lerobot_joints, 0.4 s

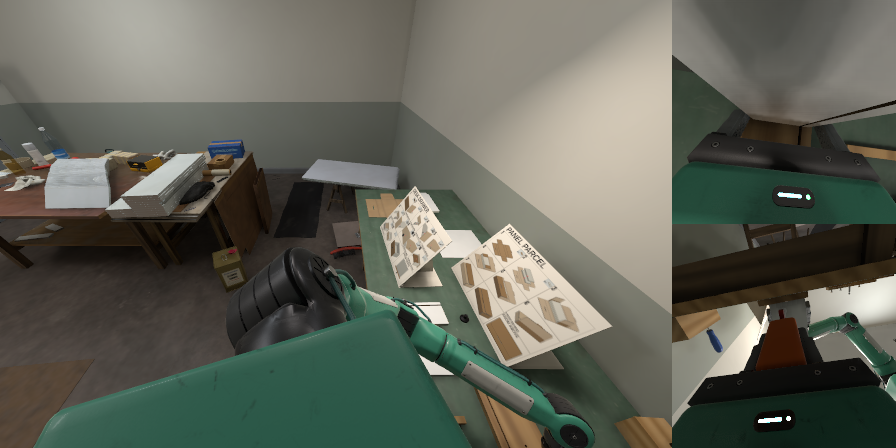R joints 1 35 -24 75 136 -63 63, 481 -228 47, 30 95 -5, -95 30 1, 42. L joints 37 14 -63 75 76 -65 -68, 519 -75 45, -20 -62 -76, -95 31 0, 90. Torso joints 783. Base. Head 72 37. Camera 81 80 808, 24 76 -61, 95 -30 0
{"right_j1.pos": 0.6, "right_j2.pos": 35.1, "right_j3.pos": -23.5, "right_j4.pos": 75.0, "right_j5.pos": 135.7, "right_j6.pos": -63.3, "right_j7.pos": 63.4, "right_grip.pos": 38, "left_j1.pos": 37.3, "left_j2.pos": 14.1, "left_j3.pos": -62.6, "left_j4.pos": 74.9, "left_j5.pos": 76.3, "left_j6.pos": -64.9, "left_j7.pos": -68.2, "left_grip.pos": 82, "t1.pos": 782.9, "forward.pos": 0.0, "left.pos": 0.0, "turn_left.pos": 0.0, "pan.pos": 72.3, "tilt.pos": 37.5}

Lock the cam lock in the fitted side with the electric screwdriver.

{"right_j1.pos": 1.1, "right_j2.pos": 34.3, "right_j3.pos": -24.1, "right_j4.pos": 75.2, "right_j5.pos": 135.1, "right_j6.pos": -62.4, "right_j7.pos": 63.8, "right_grip.pos": 29, "left_j1.pos": 37.3, "left_j2.pos": 14.0, "left_j3.pos": -62.7, "left_j4.pos": 74.8, "left_j5.pos": 76.2, "left_j6.pos": -64.9, "left_j7.pos": -68.2, "left_grip.pos": 72, "t1.pos": 782.8, "forward.pos": 0.0, "left.pos": 0.0, "turn_left.pos": 0.0, "pan.pos": 72.2, "tilt.pos": 37.5}
